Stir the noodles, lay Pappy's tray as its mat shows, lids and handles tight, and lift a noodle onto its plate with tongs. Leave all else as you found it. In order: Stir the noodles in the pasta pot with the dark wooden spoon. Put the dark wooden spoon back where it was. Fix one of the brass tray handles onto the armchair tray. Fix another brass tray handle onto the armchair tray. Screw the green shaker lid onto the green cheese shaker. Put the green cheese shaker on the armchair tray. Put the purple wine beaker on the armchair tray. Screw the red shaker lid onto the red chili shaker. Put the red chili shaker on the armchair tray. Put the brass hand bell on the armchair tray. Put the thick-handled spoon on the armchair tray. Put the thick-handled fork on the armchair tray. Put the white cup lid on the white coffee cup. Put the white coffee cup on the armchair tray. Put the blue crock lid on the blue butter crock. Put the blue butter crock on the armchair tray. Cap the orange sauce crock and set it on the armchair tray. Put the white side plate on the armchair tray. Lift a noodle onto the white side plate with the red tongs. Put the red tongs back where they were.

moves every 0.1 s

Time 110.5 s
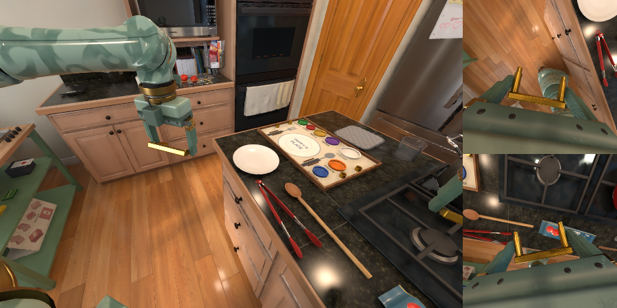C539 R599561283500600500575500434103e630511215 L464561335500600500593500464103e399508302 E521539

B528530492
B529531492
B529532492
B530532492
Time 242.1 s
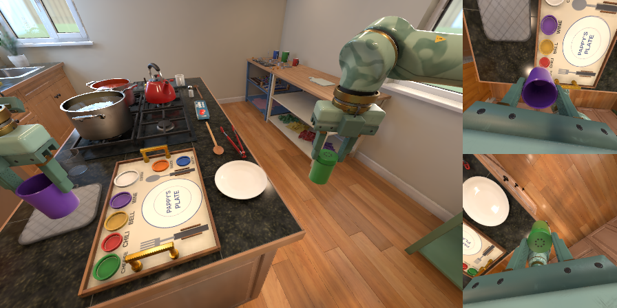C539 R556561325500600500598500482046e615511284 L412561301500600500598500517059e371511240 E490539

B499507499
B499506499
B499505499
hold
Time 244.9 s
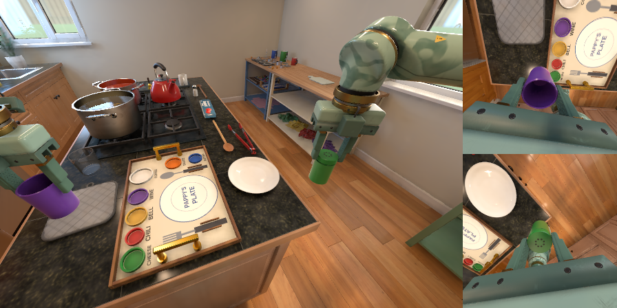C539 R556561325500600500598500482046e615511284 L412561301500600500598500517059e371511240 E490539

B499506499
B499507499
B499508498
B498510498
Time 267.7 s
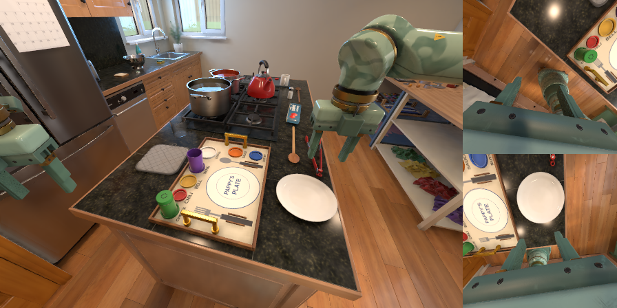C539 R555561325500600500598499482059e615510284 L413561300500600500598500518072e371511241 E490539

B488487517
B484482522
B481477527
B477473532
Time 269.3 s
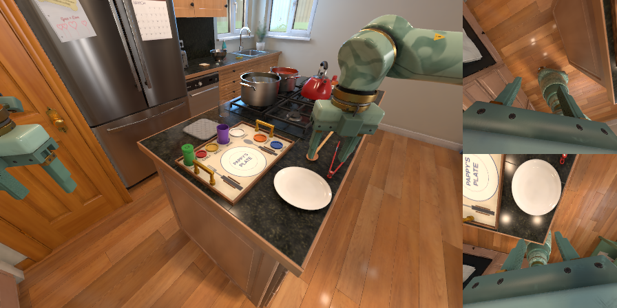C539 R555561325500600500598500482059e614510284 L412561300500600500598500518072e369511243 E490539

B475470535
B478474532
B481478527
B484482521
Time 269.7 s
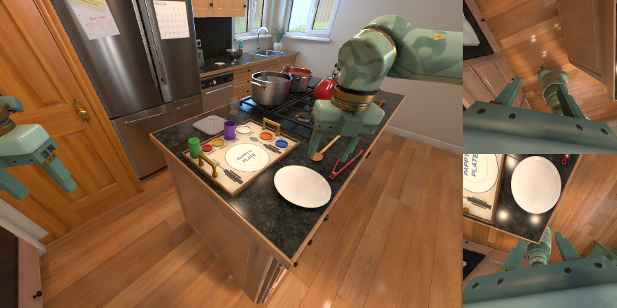C539 R555561325500600500598500482059e614510285 L412561300500600501598500518072e369511242 E490539

B488487516
B493492511
B497496505
B498496503
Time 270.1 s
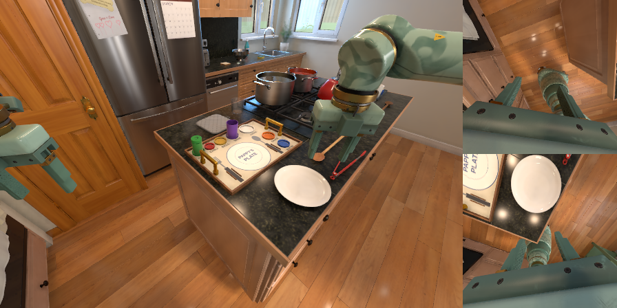C539 R555561325500600500598500482059e615510285 L412561300500600500598500518072e370511240 E490539

B496492507
B494485513
B491477518
R502500499 B489471524
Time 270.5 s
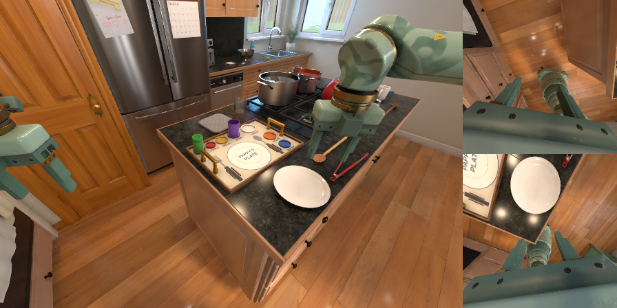C539 R555561325501600500598499482059e614510284 L413561300500600500598500517072e370511242 E490539

B487466529
B486461532
B484457535
B483455538
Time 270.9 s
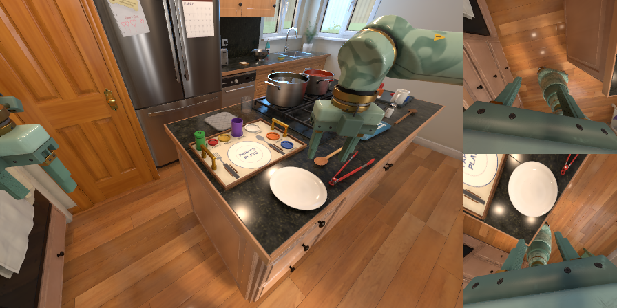C539 R555561325500600500598500482059e614510284 L413561300500600500598500517072e369511243 E490539

B483454539
B482452539
B482453538
B483455537
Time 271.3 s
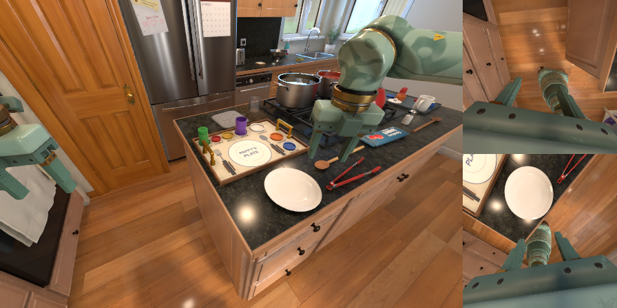C539 R555561325500600500598500482059e613510284 L412561300500600500598500517072e368511243 E490539

B485458535
B486462532
B487466528
B489472523
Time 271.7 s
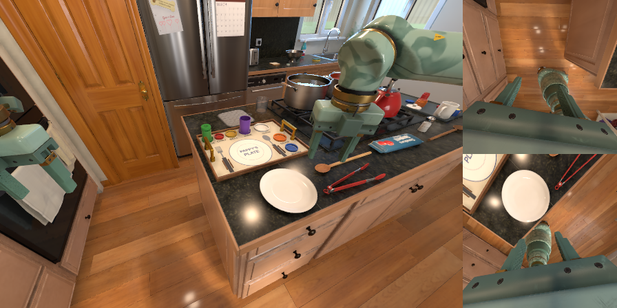C539 R555561325500600500598500482059e614510284 L412561300500600500598500518072e369511242 E490539

B491478518
B494485513
B497492507
B499496503
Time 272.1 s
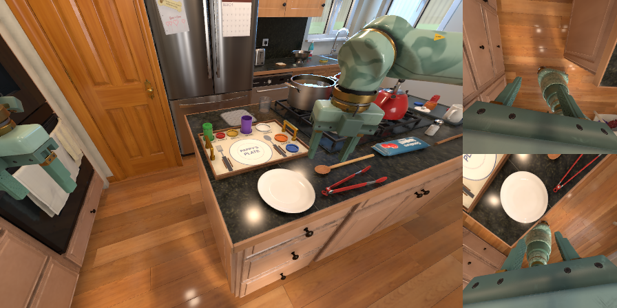C539 R555561325500600500598500482059e614510285 L412561300500600500598500518072e370511240 E490539

B500494504
B500488509
B499480515
B499473520
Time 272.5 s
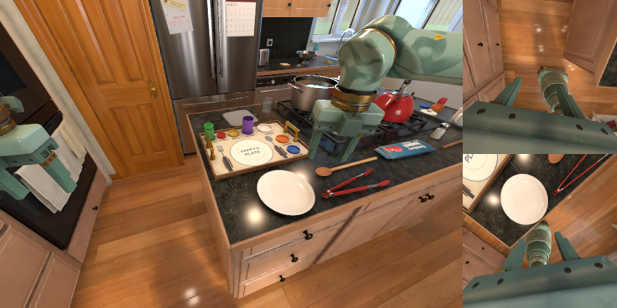C539 R555561325500600500598499482059e614510284 L413561300500600500598500517072e370511241 E490539

B499467524
B499462528
B499457532
B500452535
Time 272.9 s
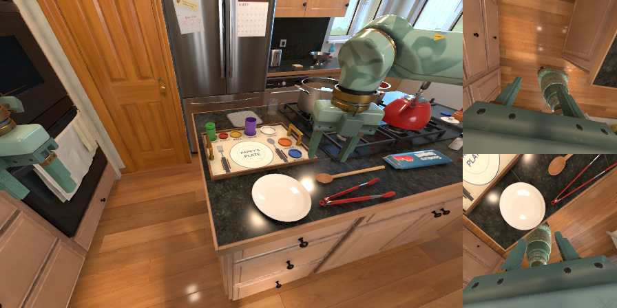C539 R555561325500600500598500482059e614510283 L413561300500600500598500517072e369511242 E490539

B500448537
B500445540
B499443542
B499442542
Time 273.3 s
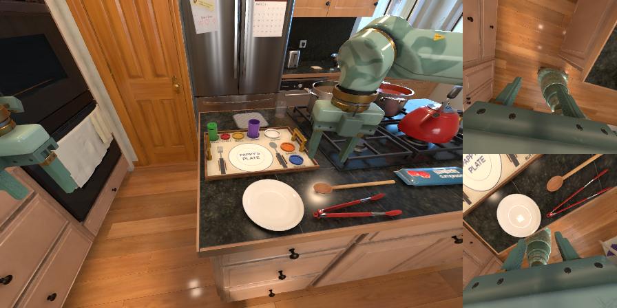C539 R555561325500600500598500482059e613510283 L412561300500600500598500517072e368511242 E490539

B500441543
B500441543
B500443542
B499445540
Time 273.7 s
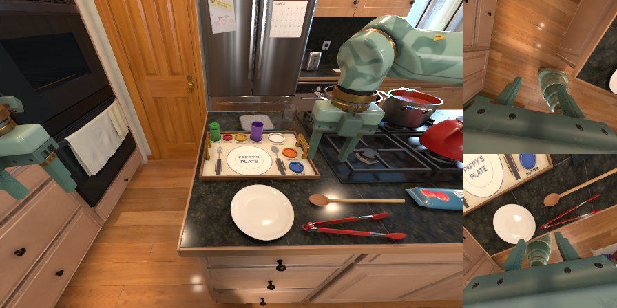C539 R555561325500600500598500482059e613510282 L412561300500600500598500517072e368511242 E490539

B499448539
B499452536
B500456532
B500460529
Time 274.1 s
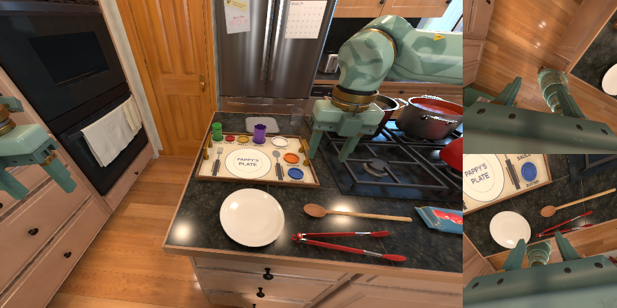C539 R555561325500600500598500482059e613510283 L412561300500600500598500518072e369511241 E490539

B499466525
B499472520
B499479515
B500485511
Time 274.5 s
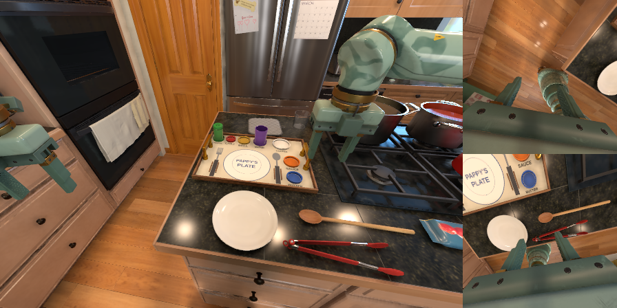C539 R555561325500600500598500482059e614510284 L412561300500600500598500518072e370511241 E490539

B500493505
B499497502
B497496503
B495491506
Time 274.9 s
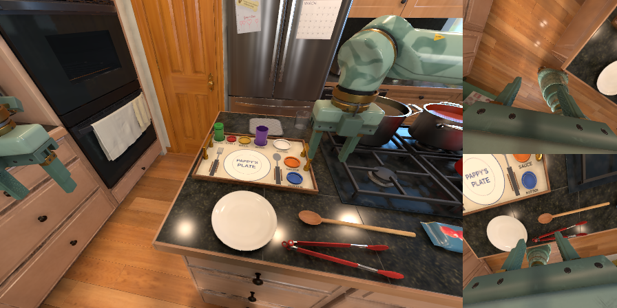C539 R555561325501600500598499482059e615510284 L413561300500600500598500517072e371511241 E490539

B492485509
B490480512
B487476515
B485472518
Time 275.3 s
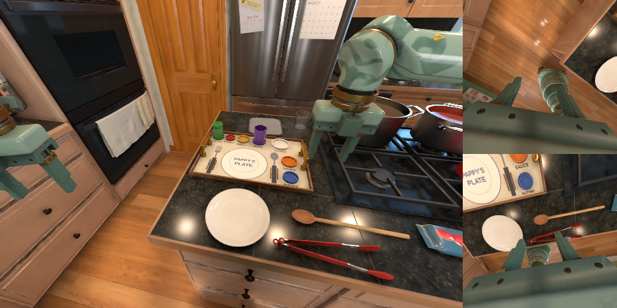C539 R555561325500600500598500482059e614510284 L413561300500600500598500517072e369511242 E490539

B483469520
B482465522
B480462524
B479459526
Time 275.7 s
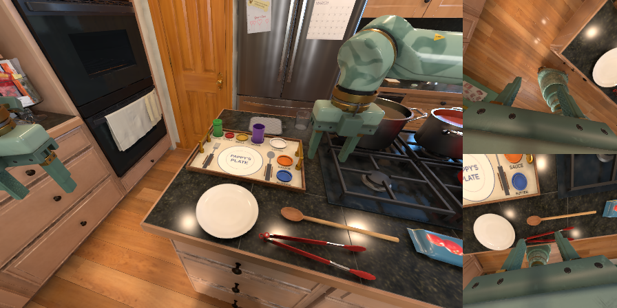C539 R555561325500600500598500482059e613510284 L413561300500600500598500517072e369511242 E490539

B477457528
B476455529
B476454529
B476453529
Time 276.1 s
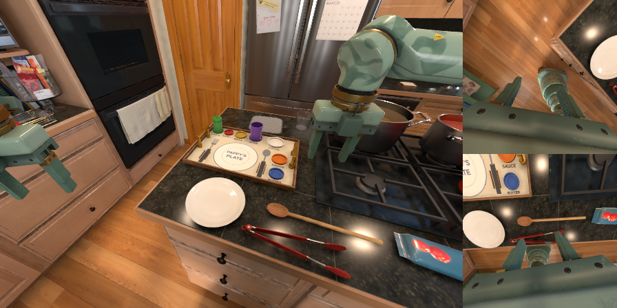C539 R555561325500600500598500482059e613510285 L412561300500600500598500517072e368511243 E490539

B476453530
B476454530
B477455528
B477457527
